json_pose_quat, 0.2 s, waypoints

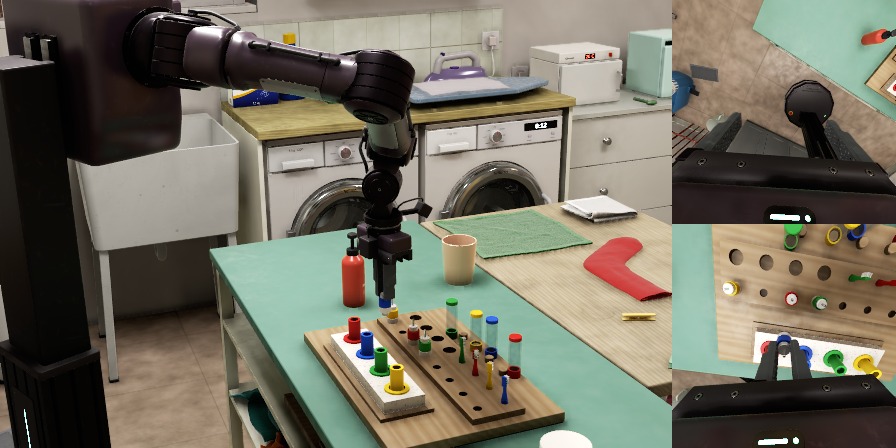R 409 -313 148, 1 0 -100, -19 -98 0, 15. L 368 299 534, 0 0 -100, 0 -100 0, 110. Base. Camera -718 -1385 809, 65 69 -32, 72 -69 -3
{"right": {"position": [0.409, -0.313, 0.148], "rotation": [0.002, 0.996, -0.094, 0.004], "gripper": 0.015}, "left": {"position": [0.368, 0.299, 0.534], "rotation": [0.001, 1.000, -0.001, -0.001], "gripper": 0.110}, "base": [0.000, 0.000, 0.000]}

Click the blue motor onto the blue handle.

{"right": {"position": [0.365, -0.326, 0.155], "rotation": [0.001, 0.996, -0.094, 0.002], "gripper": 0.000}, "left": {"position": [0.368, 0.299, 0.535], "rotation": [0.000, 1.000, -0.001, 0.000]}}
